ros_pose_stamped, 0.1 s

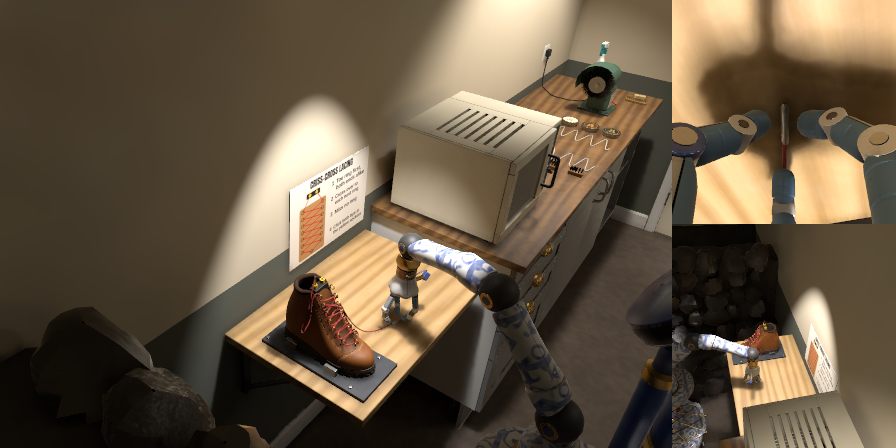R 568 -206 828, 2 6 -100, -57 82 3, 37, tips 0 -19 146, 16 10 147, -36 20 147. Base. Camera 128 1117 2038, 38 -75 -54, -88 -48 5
pose: {position: {x: 0.5684, y: -0.2063, z: 0.8276}, orientation: {x: -0.300, y: 0.953, z: 0.024, w: 0.018}}
gripper: {position: 0.0371}
thumb: {thumb_x: 0.0000, thumb_y: -0.0191, thumb_z: 0.1464}
index: {index_x: 0.0162, index_y: 0.0100, index_z: 0.1468}
middle: {middle_x: -0.0361, middle_y: 0.0204, middle_z: 0.1468}
base: {forward: 0.0000, left: 0.0000, turn_left: 0.000}

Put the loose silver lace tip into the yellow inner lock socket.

pose: {position: {x: 0.5679, y: -0.2060, z: 0.8477}, orientation: {x: -0.300, y: 0.953, z: 0.024, w: 0.018}}
thumb: {thumb_x: 0.0000, thumb_y: -0.0186, thumb_z: 0.1465}
index: {index_x: 0.0164, index_y: 0.0100, index_z: 0.1468}
middle: {middle_x: -0.0358, middle_y: 0.0203, middle_z: 0.1468}
base: {forward: 0.0000, left: 0.0000, turn_left: -0.001}
